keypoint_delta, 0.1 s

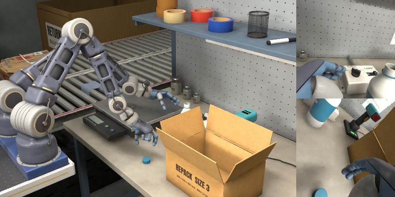R -39 808 1347, 0 100 0, 99 0 -10, 56, tips 13 5 105, 20 73 105, 5 74 105, -8 34 55. L 84 749 1590, 62 55 -57, -68 0 -73, 81, tips 13 10 103, 18 -89 104, 3 -89 105, -11 -90 102. Camera 903, -1 41 91, 100 4 0

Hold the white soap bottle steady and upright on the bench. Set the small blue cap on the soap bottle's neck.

R500506499495500499504500499t500500500i500500500m500500500r500500500 L505505495
